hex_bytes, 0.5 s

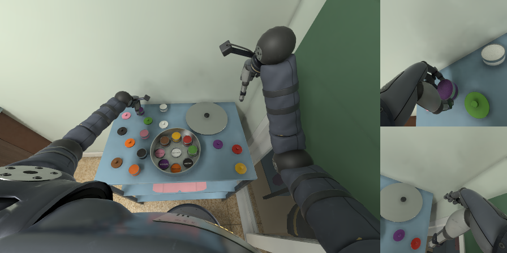R 194 348 417, 0 100 0, 27 0 96, 96, tips 15 -12 123, 21 106 124, 4 106 125, -13 107 122, -28 104 102. L -311 661 581, 0 100 0, 18 0 -98, 28, tips 15 -16 124, 16 -75 125, 6 -44 68, -10 -40 61, -21 -39 55. Base. Camera 719, 0 82 57, 100 0 0

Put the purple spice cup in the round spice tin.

8008008008008008000008008008008008008008008008008008008008008008009C6D526C480080C6FBDC08008008008008008008007FF7DA8027F67E07F77F27E3800800800
